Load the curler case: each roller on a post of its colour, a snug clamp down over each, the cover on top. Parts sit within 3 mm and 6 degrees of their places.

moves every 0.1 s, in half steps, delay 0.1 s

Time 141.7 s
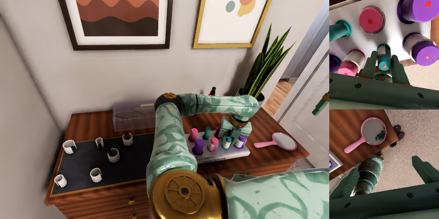C540 R670600372500600500599500490110e696568309 L578643369500600501597500475028e508584354

L500512498
L500506498498500500513
hold
hold
hold
L500492498
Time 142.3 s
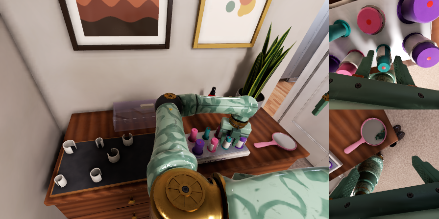C540 R671600372500600499599500490110e696568309 L579644369500600500597500475041e508585354

L500474500e500490502
L498454500
L498436500
L496428499
L482442499
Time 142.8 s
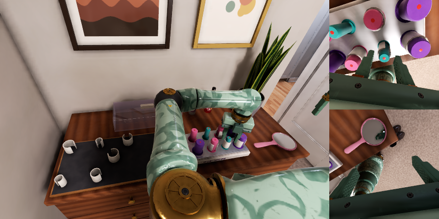C540 R670600372500600499599500490110e696568309 L579635369500600500597500475041e508579355

L459464501500498502518
L428482504500496500500
L404494504500494500500e411502485
L394498504500494500500e406508478
L394500504500494500500e406506470
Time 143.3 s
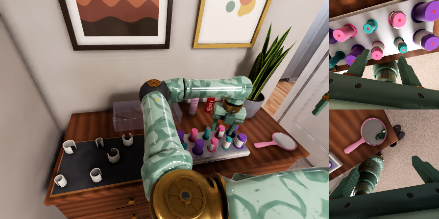C540 R670600372500600499599500490110e696568309 L564626369500600500597500477059e493573353

L394500504500494502500e407504462
L392500504498494502500
L391502506498494502500
L391502506500496502500
L391500506500496500500
